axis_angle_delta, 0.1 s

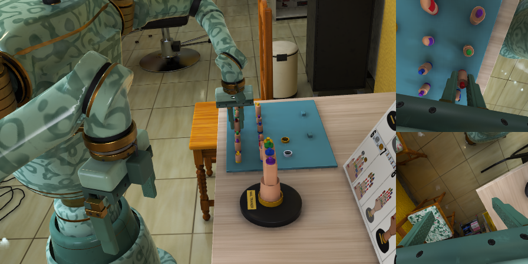R 440 -362 1044, 0 0 -100, 0 100 0, 110. L 386 319 791, 2 0 -100, -96 -28 -2, 18. Base. Camera 741 -744 1463, -36 77 -52, 93 36 -11

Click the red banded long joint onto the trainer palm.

right position: 0.0 0.0 0.0
left position: 0.6 -1.0 3.0; rotation: -0.42 -0.87 0.24 0.1; gripper: 0.0
base: 0.0 0.0 0.0
